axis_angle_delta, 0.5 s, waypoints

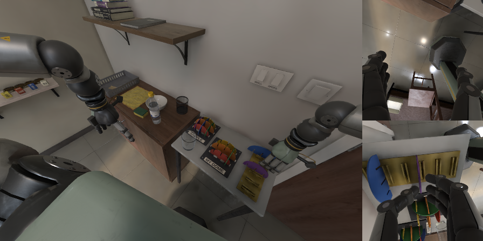R 498 -235 921, -11 11 -99, -95 29 13, 12, tips 0 -16 145, 23 14 147, 0 14 147, -23 14 147. L 297 405 1053, 0 0 -100, 0 -100 0, 126, tips 0 76 145, 23 -74 147, 0 -74 147, -23 -74 147. Base. Camera 126 33 1462, 62 28 -74, 41 -91 0

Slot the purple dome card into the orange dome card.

right position: 0.0 -0.1 -4.0; rotation: -0.35 -0.06 0.93 0.2; gripper: 1.2; thumb: 0.0 0.0 0.0; index: 0.0 -0.1 0.0; middle: 0.0 -0.1 0.0; ring: 0.0 -0.1 0.0
left position: 0.0 0.0 0.0
base: 0.0 0.0 0.0
